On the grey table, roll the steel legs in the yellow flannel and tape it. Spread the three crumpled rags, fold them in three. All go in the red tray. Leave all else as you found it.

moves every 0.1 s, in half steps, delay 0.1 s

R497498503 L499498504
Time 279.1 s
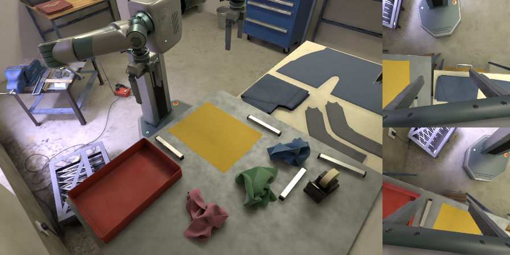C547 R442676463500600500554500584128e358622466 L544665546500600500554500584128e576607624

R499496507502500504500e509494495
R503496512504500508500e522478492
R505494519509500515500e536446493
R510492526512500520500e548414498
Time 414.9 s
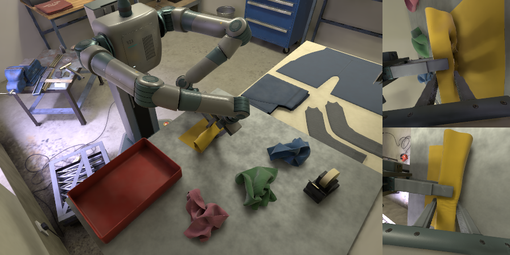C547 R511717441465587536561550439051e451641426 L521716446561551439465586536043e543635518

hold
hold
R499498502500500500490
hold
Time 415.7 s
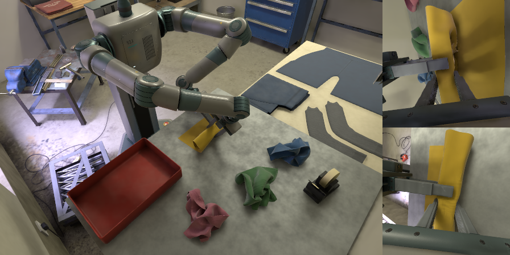C547 R511717441465587536561550439043e451641426 L521716446561550439465586536043e543635518

R496498502500500500490
R497498503
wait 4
L498494499497500500514
L498492496497498500528
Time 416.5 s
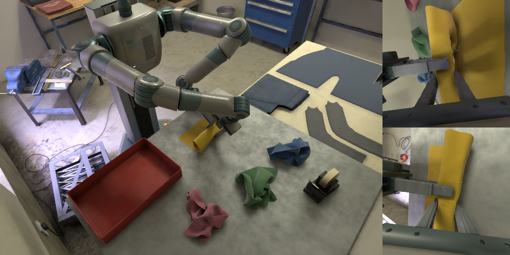C547 R511717441465587536561550439043e451641426 L521716446561551439465586536043e543635518

L501486493
L500490497
R497494500
hold
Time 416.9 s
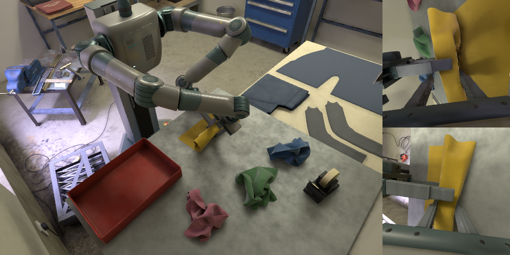C547 R511717441465587536561550439043e451641426 L521714445561550439464587535071e543634518

L500494500
hold
hold
hold
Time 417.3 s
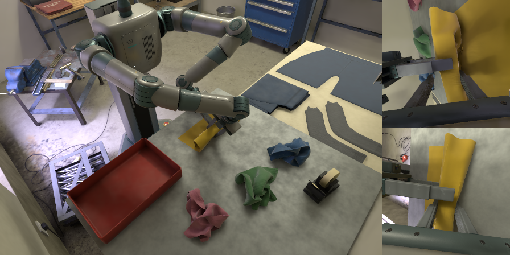C547 R511717441465587536561550438043e450641426 L521714445561550439464586535071e543633518

L491498508
L481498518
L468498531500502497500
L462496541501502498497
L468488549506502502500e500490503
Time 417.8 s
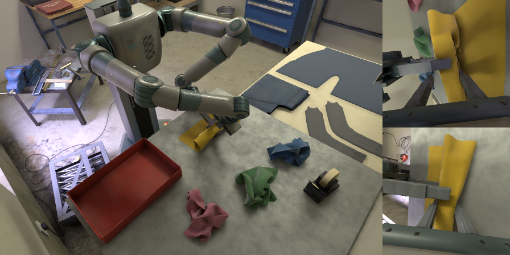C547 R510717441465587536561550439043e451641426 L519714447561550439464587535071e543634518

L483478550509500508496e515468523
L501468550513500513500
L513464551516500515496
L523470554519500518500
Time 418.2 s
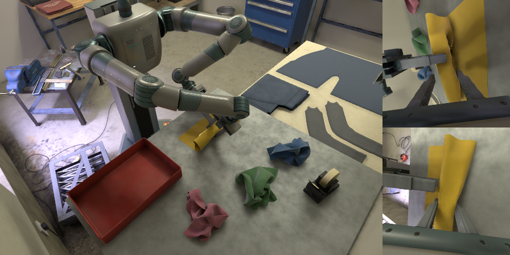C547 R510717441465587536561550439043e451641426 L516711455559554440462584539064e544631520

L529476557518500519496
L533486558519498521500
L536490557519500521496e540460601
L536490557521500519500e534460599
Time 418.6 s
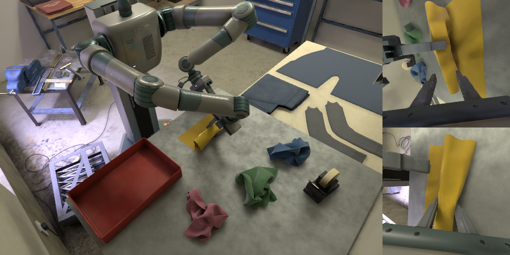C547 R510717441465587536561550439043e451641426 L520707464553566447454575547056e551622534

L535490559519500518496e531462599
L535490559518500519500e527468601
L535490559518500519495
L535492559519500521500
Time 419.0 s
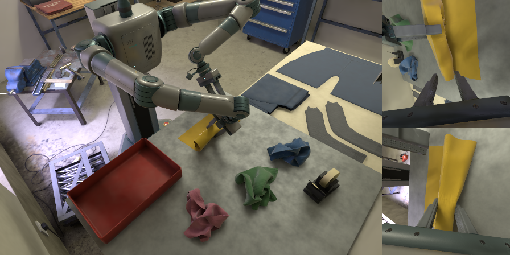C547 R511717441465587536561550439043e451641426 L527706474545577455446564555048e557616550

L533490558521500519497
L531490553517500517500
L528490548516500515500e506484569
L520494539513500513500e505488555
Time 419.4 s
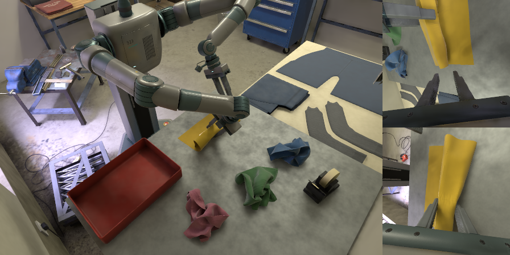C547 R511717441465587536561550439043e451641426 L533705483536586464440551561040e560612566

L515494530510498510500e501490537
hold
hold
hold
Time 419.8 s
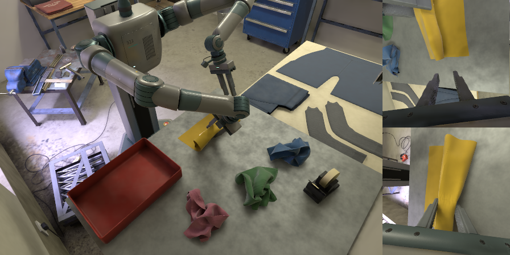C547 R511717441465587536561550439043e451641426 L537704489530590469436543564040e560610574

hold
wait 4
R496494499498500499500 L496500499503500503500
R496494499497500497500 L496502502506500505497
R497496497492500491500 L493504505510500510500
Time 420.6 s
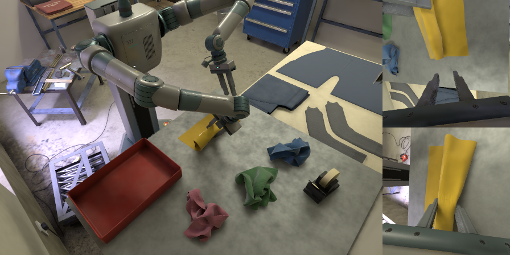C547 R511717441465587535561550438043e450641426 L537704489529591470436542564040e560610574

R497500497487500487500 L494506508513500513500
R497502500484500482500 L492506509514500514500
R497504500482500481500 L492506507516500515500
R498506499479500478500 L492506507516500515500
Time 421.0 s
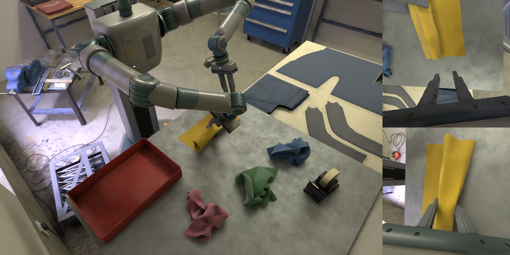C547 R511718441472592528565540435043e445636421 L536705490523595477433532567037e560609573

R500508497478500477500 L492506507517500517500
R500508497476500476500 L492506509516500515500e498500486
R500506497476500476500 L492506509515500517500
R498504499477500474500 L492506509516500515500
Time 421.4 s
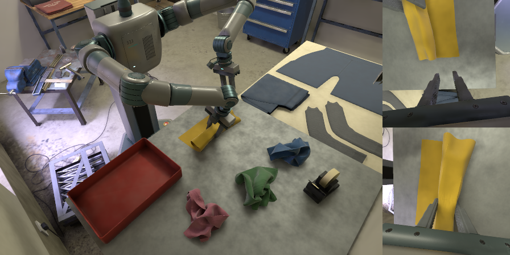C547 R511720441483597517569524431043e441632418 L536707491515598485431521569037e560610572

R498504499478500477500 L491506508516500515500
R498502499482500481500 L492504507516500515500
R498502499486500486500e493478499 L492504507514500514497
R498502499492500491500 L495502506511500512500
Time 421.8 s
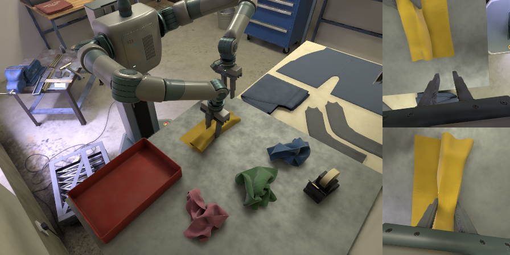C547 R511721440497600503571504429043e435625415 L535708492505600496430507571037e560611569

L495502503507500508500
hold
L497498500502500501500
hold
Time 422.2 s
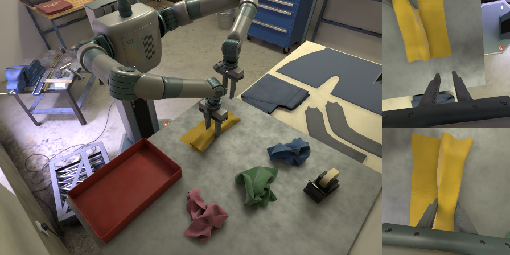C547 R511721440500600500571500429043e435624415 L534709493500600499430501571034e560612569

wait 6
R496496499
hold
hold
hold
hold
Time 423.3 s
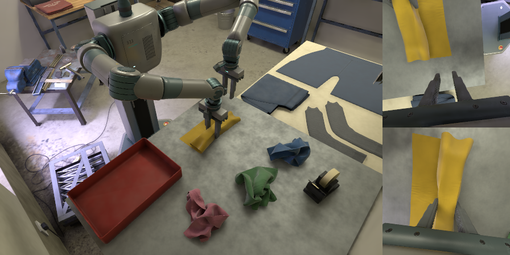C547 R511721440500600500571500429043e435624415 L534709493500600500430500571034e560612568

R497496500500500500518
hold
hold
hold
hold
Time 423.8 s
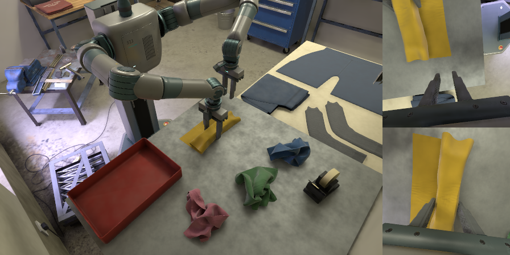C547 R511721440500600501571500429061e435624415 L534708493500600500430500571034e560612568

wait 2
R497488500
R497474500
R497452500
R494440501498500499497
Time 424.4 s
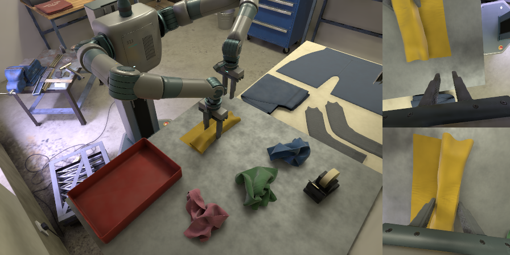C547 R511720440500600501571500429061e435623415 L534709493500600500430500571034e560612568

R487438500
R474448500500500500493
R457466499
R442484499500502500493 L496500499
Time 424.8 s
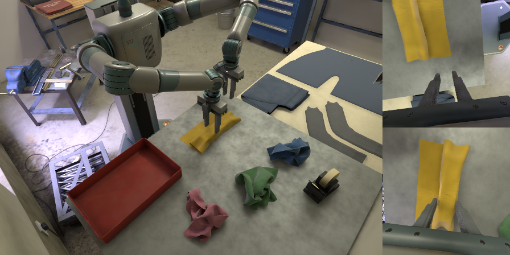C547 R510711440500600500571499429052e432617414 L534708493500600500430500571034e560612568

R430494498 L489502494
R426496497500500500494 L482504488500500500497
R424498498e448484476 L471508479
R424498498502500501493e451486478 L463512470
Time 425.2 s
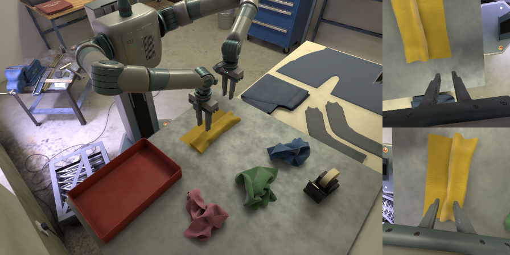C547 R500709440501600500570499429039e424614410 L533709492500600500430500571031e560612567

R424498498e448486479 L456516465
R426498500499500502494e449494477 L454516461500500500497
R430504501499500502500e455502479 L453516462
R439512500e463504483 L455518464
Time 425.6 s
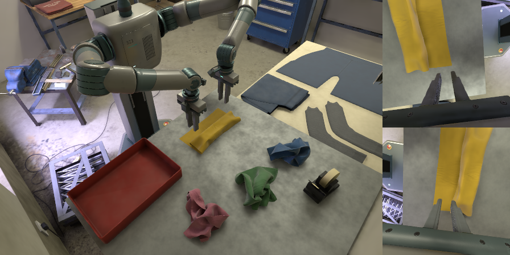C547 R487709440501600500570500429026e414611407 L527712487500600500430500571028e558612559

R459530500 L461522469
R476546501 L467528474
R490556502 L478534482e493518464
R497556503 L488538493e496520473
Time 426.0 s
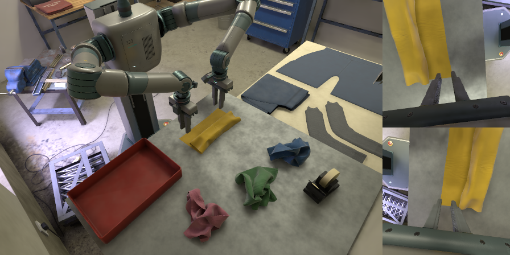C547 R479713440500600499570499429026e409613404 L520715481500600500430500571028e556614550

R499546504 L496534499
R500532503 L499526502
R499518502
R499508502
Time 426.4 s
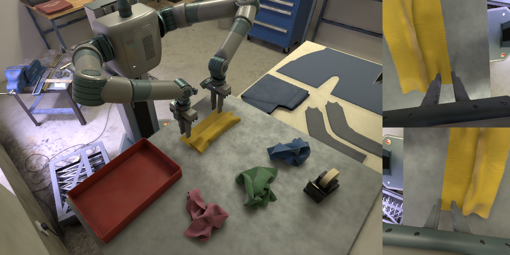C547 R479721440500600500571500429026e411618404 L519721480500600500430500571028e556617547

hold
R499498502 L499500502
hold
hold
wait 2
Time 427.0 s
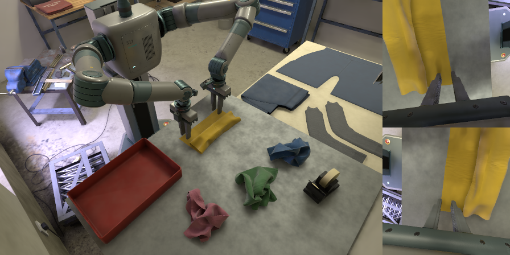C547 R479722440500600500570500429026e412619403 L519722480500600500430500571028e556617547

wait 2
R499500502 L500500500
R500504500 L500504500
R500506500 L500506500
R500506500 L500506500
R502506501 L501506498
R502506501 L501504498
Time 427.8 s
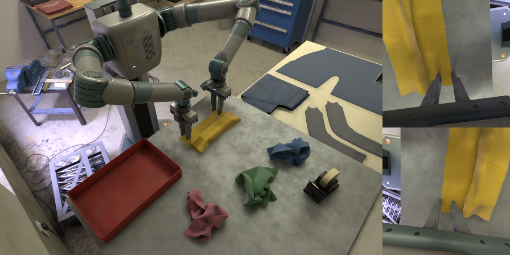C547 R480723440500600499570500429026e412619403 L519723480500600500430500571028e556618546

hold
L500500500
hold
hold
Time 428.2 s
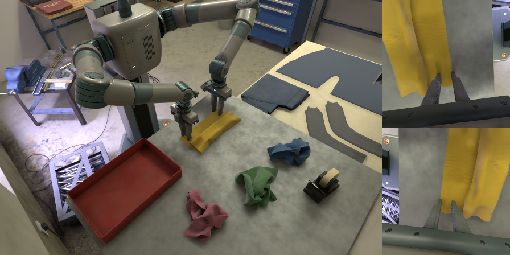C547 R480724440500600499570500429026e412620403 L519724479500600500430500571028e556619546

L499500502
R499502502
R499504502 L499502502
R497506500 L499504502
R497506500
L499504502500500500497
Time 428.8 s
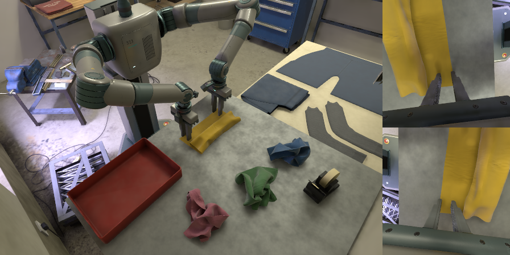C547 R480725440500600499571500429026e413620403 L519725479500600500430500571028e556619546

R500506500500500500496 L499504502500500500493
R500504500 L500504500
R503504497500500500495 L503504497500500500496
hold
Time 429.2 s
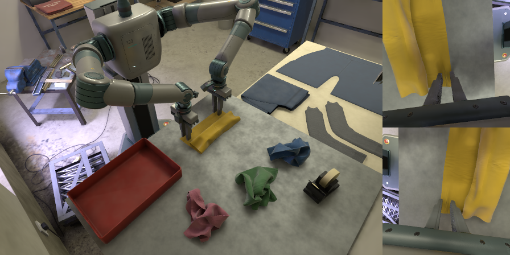C547 R480725440500600500571500429017e413621403 L519725479500600500430500571017e556619546

R504504495500500500495 L505504497500500500495
R504504495 L504504498
R504504495500500500497 L504504498500500500497
R504504495 L504504498
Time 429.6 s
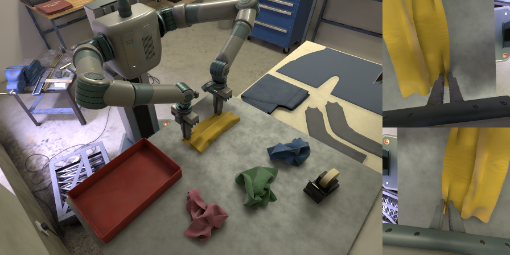C547 R481725439500600500571500429009e413621403 L520725478500600500430500571009e556620546

R504504495500500500497 L504504498500500500497
R504504495 L504504498
R504504495498500499495 L504504498500500500495
R504504495 L505504497
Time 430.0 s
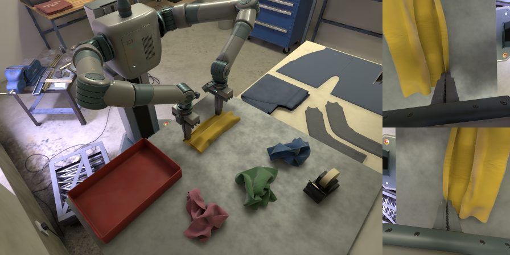C547 R482725438500600500571500429002e413621403 L521725478500600500430500571002e556620546

hold
R500504497500500500500
L500504500
hold
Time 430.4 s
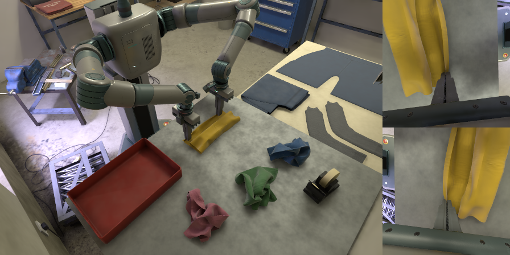C547 R482725438500600500571500429002e413621403 L522725477500600500429500571002e556620546

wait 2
R500494497 L500496500
R501484496 L501486498500500497500
R503472493 L504474495
R506462492 L505464494501500498500
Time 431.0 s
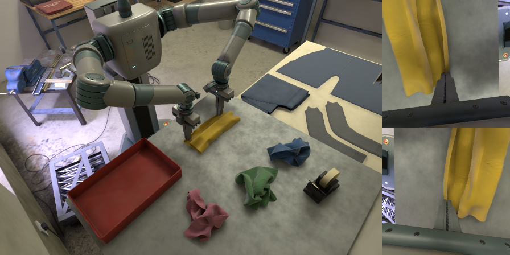C547 R482724437500600500571500429002e413621403 L522724477500600500429500571002e556620546

R509458492503500503500 L509458492503500503500
R514460488505500507500 L513460487505500507500
R517464483511500512500 L518464484511500512500
R519470479516500518500 L519470482517500517500
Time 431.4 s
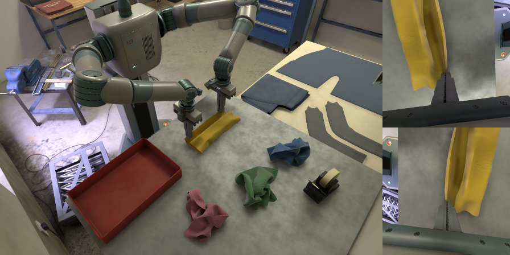C547 R484717435498600502571503429002e412619404 L524717475499600502429498571002e556617546

R519476479522500523500 L519476482522500523500
R519482482524500527500 L518480481526500526500
R518486484527500530500 L518486481529500528500
R517488485529500528500 L517488483529500528500
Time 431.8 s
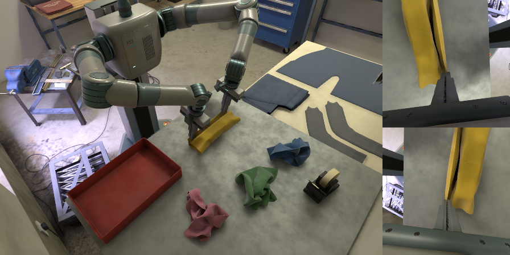C547 R487714432485598515569521431002e417621405 L527714472486598515431479569002e555620542

R515492484529500528500 L515492484529500531500
R515494484529500528500 L515494484529500531500
R516496487529500531500 L513498484529500531500
R513500490529500531500 L513500487529500528500
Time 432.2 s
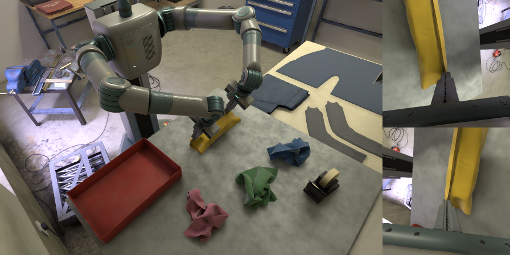C547 R491712429469590531563544436002e427629408 L530712469469590531437456564002e551628532

R510504490527500530500 L510502490527500527500
R506504492524500527500 L508502493526500526500
R505504494519500521500 L505502494522502520500
R503502497515500517500e571554565 L503502497517502517500
